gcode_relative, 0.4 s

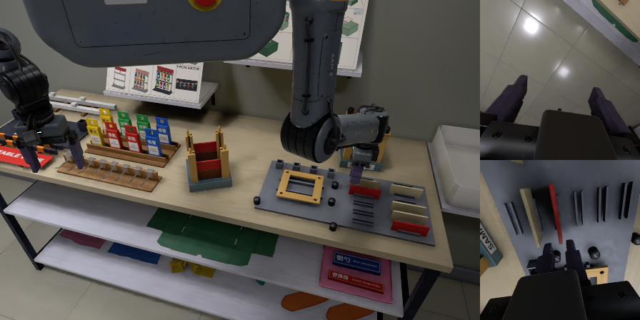R 215 -493 866, 0 0 -100, -93 38 0, 20. L 150 320 1050, 0 0 -100, 0 -100 0, 94. Base. Camera -544 -45 1555, 79 -9 -61, -12 -99 -1

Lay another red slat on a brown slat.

T1 G91 G1 X-10.0 Y-23.2 Z-6.1 A0.3 B-0.1 C-1.4 S19.8
